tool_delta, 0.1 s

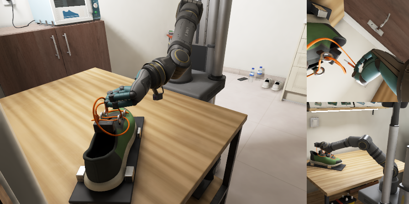R -115 198 371, -98 14 -14, 14 -7 -99, 0, tips 15 33 91, 16 43 92, 6 38 53. Base. Camera 1193, -2 48 87, 100 4 0

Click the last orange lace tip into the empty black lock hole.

R500500501500500500500t501509495i502491494m500500499 B500500500
